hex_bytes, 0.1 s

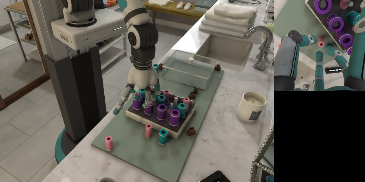R 20 517 593, 1 100 1, 82 0 -57, 29, tips 0 -22 145, 108 -35 133, 13 18 146, -14 19 146, -108 -35 134. Base. Camera 672, 0 62 78, 100 0 0

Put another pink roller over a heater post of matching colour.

6EA7D283580C8008F1CB28008008007F980380D800800800800800800800800800800800800
